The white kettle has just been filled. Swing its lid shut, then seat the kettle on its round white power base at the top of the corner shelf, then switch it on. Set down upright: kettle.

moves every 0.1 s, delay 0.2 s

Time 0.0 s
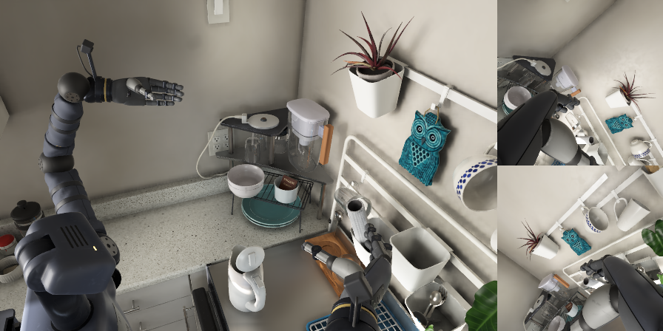C536 R538612348471517594596500530096t515488623i521606624m504606625r487607622l472604602e510677266 L448593456591507460462477410096t515512623i521394624m504394625r487393622l472396602e355654465

hold
R500498500 L500498500
R500493500e500493500 L500493500e500493500
R500486500e500485500 L500485500e500486501
R499479500e500479500 L499479500e500479500
R499474500e500475502 L499475500e500475498
R500474500e500475502 L500475500e500475498
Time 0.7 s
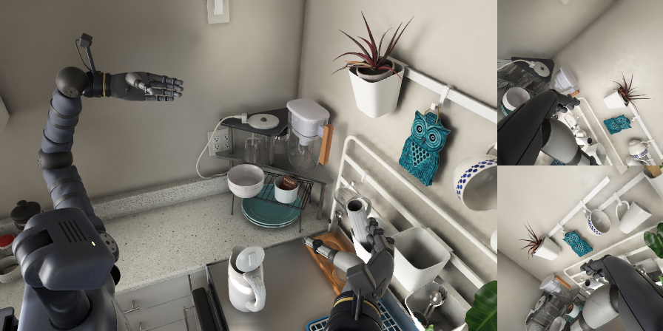C536 R538606348471517594595500530096t515488623i521606624m504606625r487607622l472604602e510671266 L448587456591507460462477410096t515512623i521394624m504394625r487393622l472396602e355648465

R500477499e500477501 L500476500e500476499
R500479500e500479499 L500479500e500479500
R500480500e500480499 L500480499e500480500
R500480500e500480500 L500481499e500481500
R500481499e500481500 L500481500e500481500
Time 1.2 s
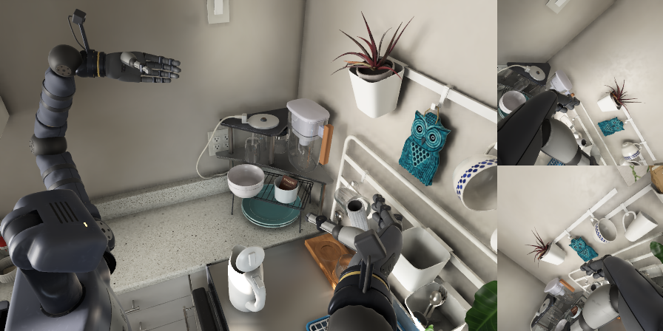C536 R538593348471517594595500530096t515488623i521606624m504606625r487607622l472604602e510659266 L448575456591507460462477410096t515512623i521394624m504394625r487393622l472396602e355635465

R500481500e500481500 L500481500e500481500
R500481500e500481500 L500481500e500481501
R500480500e500480499 L500480500e500480501
R500483500e500482498 L500483500e500482502
R500489500e500488497 L500489500e500488503
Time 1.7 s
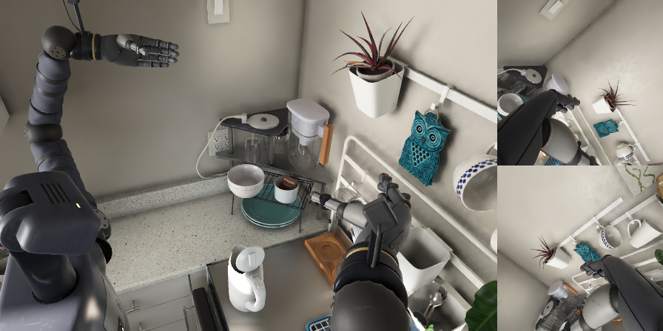C536 R538582348471517594595500530096t515488623i521606624m504606625r487607622l472604602e510648266 L448564456591507460462477410096t515512623i521394624m504394625r487393622l472396602e355624465

L500495500
R500499500
hold
hold
hold
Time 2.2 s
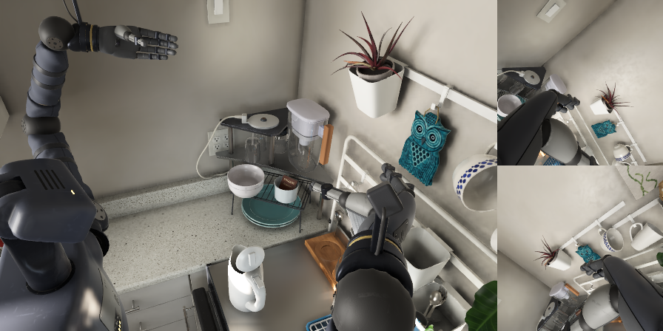C536 R538579348471517594596500530096t515488623i521606624m504606625r487607622l472604602e510645266 L448561456591507460462477410096t515512623i521394624m504394625r487393622l472396602e355621465

hold
Lt500504499i500495498m500498499
Lt498512494i500491495m500491495r500495497l500498498
Lt501519489i500480487m500483489r500487492l499491494
Lt501518486i500481485m500482487r500483489l499487490
Lt502513489i500486488m500489491r500483488l497481483
Lt500506494i500493493m500491493l498487487
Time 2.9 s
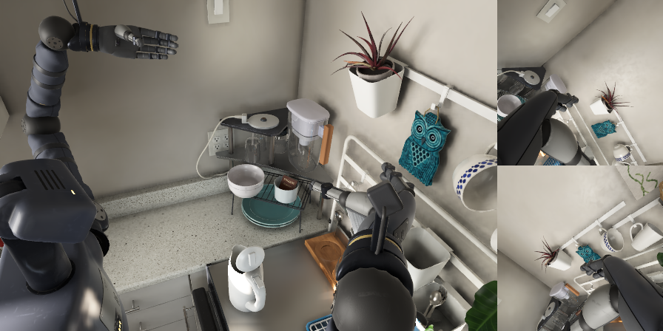C536 R538579348471517594596500530096t515488623i521606624m504606625r487607622l472604602e510645266 L448561456591507460462477410096t515527615i521380617m504381618r487384616l472392600e355621465

Lt499503497m500495496r500493494
Lr500497497l500497496
Rt501500500i500501500
Rt520512503i501507497m500504500r500501500
Rt550542495i502517492m500514497r499509497l499502499
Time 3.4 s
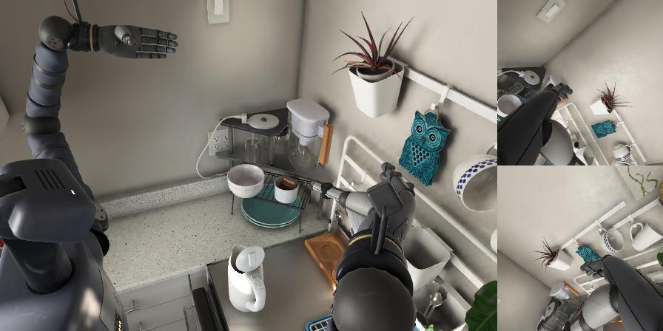C536 R538579348471517594595500530096t515488623i521606624m504606625r487607622l472604602e510645266 L448561456591507460462477410096t515537606i521370607m504370608r487369605l470376585e355621465

Rt558571477i504531479m500534488r498516493l495508495
Rt533587458i504529478m500533485r496529483l491514489
Rt493577456m501527483l491514486
Ri502509491r497519485l494509490
Rt482519490m500508492l497504495
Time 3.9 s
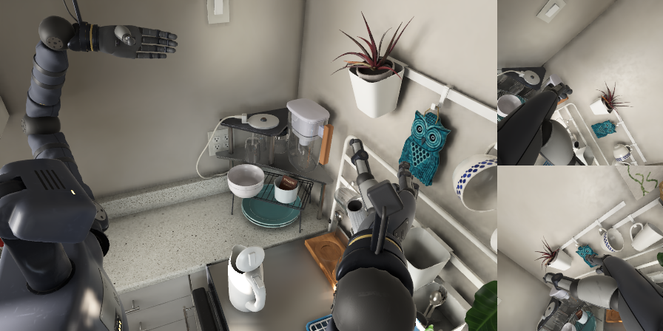C536 R538579348471517594595500530052t580571593i525635607m504642613r484631610l465615595e510645266 L448561456591507460462477410096t515537606i521370607m504370608r487369605l470376585e355621465

Rt493500503i497491508m499494505r499502497
Rt496486510i491461523m499454521r501473517l499492505
Rt489471513i491430523m500408505r504422514l505456514
Rt478460506i496429512m502408466r507404476l514426493
Rt470458495i500450499m503444449r506432449l514435465
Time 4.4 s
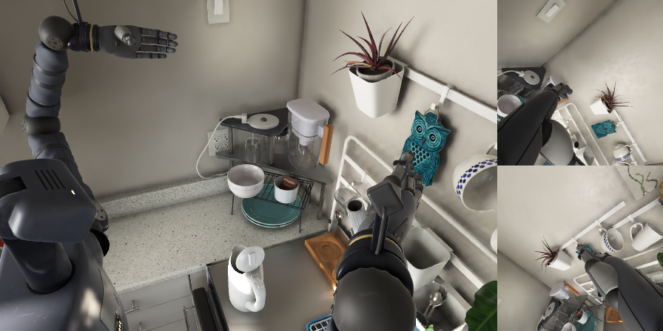C536 R538579348471517594596500530009t556593584i519613621m503620623r483625612l461613595e510645266 L448561456591507460462477410096t515537606i521370607m504370608r487369605l470376585e355621465

Rr503475459l518470457
Rt486483495i500491498r501497485l506495475
Rt493494499i500497499r500500494l501500493
R499502501t497499499i500498499r500501495l500500498 L501502501
R496510505497502500500t498499499i500499500 L504510506499500499500
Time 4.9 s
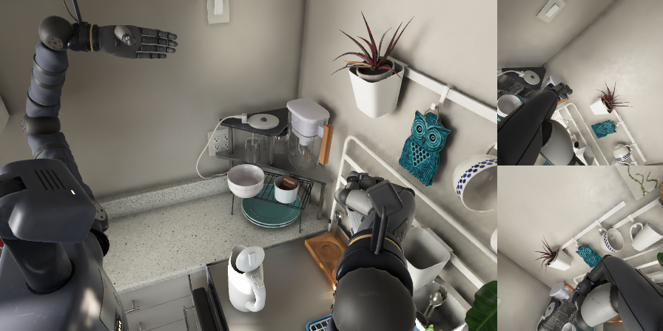C536 R538579348471517594596500530000t524546581i517549625m506543575r490539571l478539561e510645266 L448561456591507460462477410096t515537606i521370607m504370608r487369605l470376585e355621465

R493520511494504501500 L508520513498500498500
R489532518490505502500 L512532522497499497500
R486540523488506502500 L515540528496498496500
R485544525487507501500 L516544529497497497500
R485544525487507501500 L516544527497495499500
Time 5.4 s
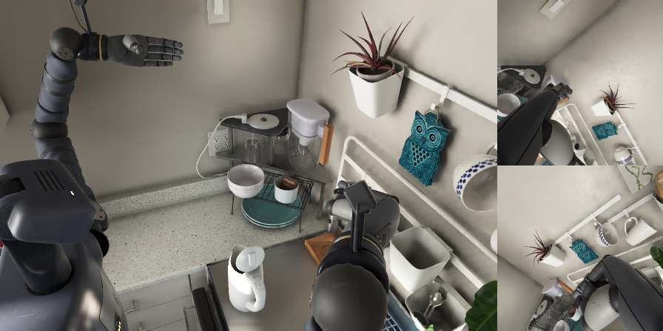C536 R534590353476527593597505524000t521544581i517548625m506543574r490540566l478539560e509647263 L452571463592503460462475411096t515537606i521370607m504370608r487369605l470376585e360636474

R485544523488507502500 L516543525497494500500
R485544522488506502500 L516543523497493501500e546554514
R485545522488506501500 L514544523498492502500e539550506
R485544523488506501500 L511546525498490504500e526543499
R485544523489505501500 L507546524498489505500e518539495
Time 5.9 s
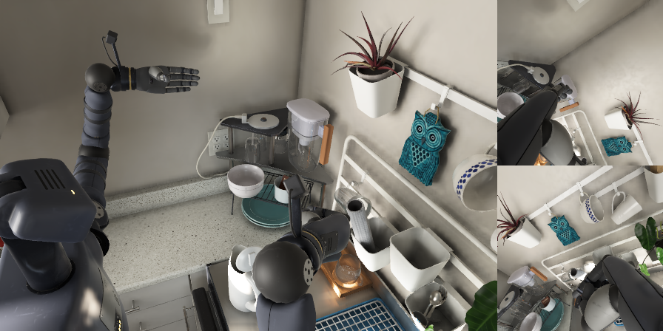C536 R527615367486547587599512509000t521544581i517548625m506543574r490540566l478539560e510648266 L461595477595499470471471409096t515537606i521370607m504370608r487369605l470376585e383665483

R484544523489505501500 L503546523499488506500
R485545522489505500500 L500546522499488507500
R487545522489505500500 L498546521500488509500
R487546522490504500500 L494547519500488510500
R487546522490504500500 L492547518500488510500
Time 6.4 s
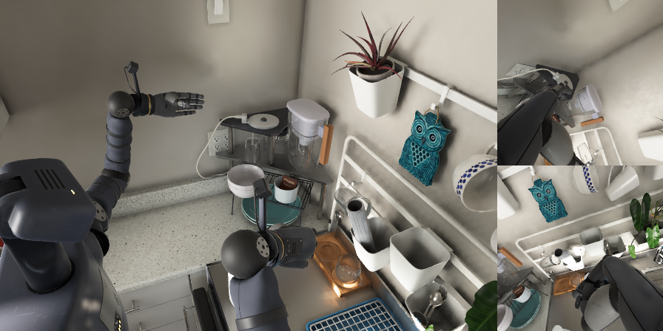C536 R519640379494564577599513496000t521544581i517548625m506543574r490540566l478539560e514649277 L464620491599509490494467406096t515537606i521370607m504370608r487369605l470376585e389686479

R487546521491504499500 L490547516500489510500
R488547521491504499500 L490548515500489511500
R488547521491504498500 L491548514500490512500e485522484
R489547521491504498500 L494548513500491513500e483519485
R489547521492504498500 L496549511500492512500e484518484
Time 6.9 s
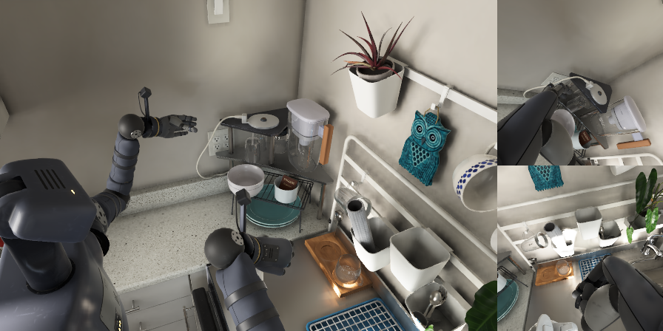C536 R513666390500576565598511486000t521544581i517548625m506543574r490540566l478539560e516653294 L459647501595528511520469407096t515537606i521370607m504370608r487369605l470376585e385701470

R489545520492504498500e497507533 L498550509501492512500e485517483
R491537515494503498500e497498526 L500551506501493512500e484516482
R495525510496502498500 L500551502501494511500e484515481
R498512504 L500551498502495510500e483516478
R499503500 L500551493503495509500e483515477
